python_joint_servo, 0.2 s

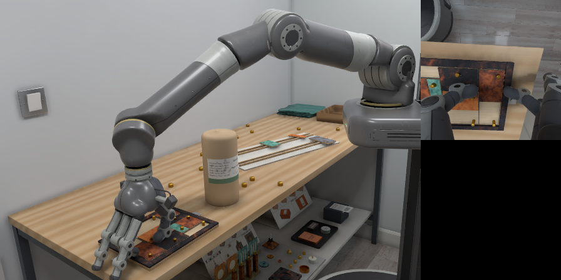R joints -43 68 -10 56 -7 66 -49, 628 450 19, 0 1 -100, 44 90 1, 48, tips 0 -37 158, 30 112 167, 0 34 160, -30 113 166. Torso joints 715. Base. Camera 268 1203 510, 24 -93 -28, -97 -23 -5
arm.servo_j([-0.749, 1.182, -0.169, 0.978, -0.124, 1.157, -0.849])
arm.gripper.move(0.048)
arm.move_thumb(0.000, -0.037, 0.158)
arm.move_index(0.030, 0.112, 0.167)
arm.move_middle(0.000, 0.034, 0.160)
arm.move_ring(-0.030, 0.113, 0.166)
torso.move(0.715)
base.move(0.000, 0.000, 0.000)

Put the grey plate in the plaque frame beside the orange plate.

arm.servo_j([-0.749, 1.174, -0.170, 0.981, -0.126, 1.163, -0.850])
arm.gripper.move(0.049)
arm.move_thumb(0.000, -0.038, 0.158)
arm.move_index(0.030, 0.123, 0.159)
arm.move_middle(0.000, 0.035, 0.161)
arm.move_ring(-0.030, 0.123, 0.159)
